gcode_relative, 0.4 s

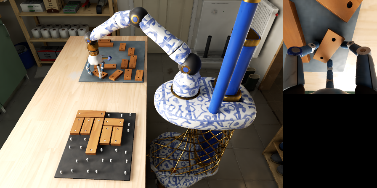R 590 -212 28, 0 -1 -100, 49 87 -1, 66, tips 0 -41 147, 35 20 146, -36 20 146. Base. Camera 271 837 822, 3 -73 -68, -100 -2 -1

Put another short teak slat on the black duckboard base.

G91 G1 X0.1 Y-0.2 Z6.7 A0.0 B0.0 C0.0 S45.6
M100 (thumb) 0.0 3.5 -0.7
M100 (index) -4.5 -3.1 -0.9
M100 (middle) 4.3 -3.1 -0.9
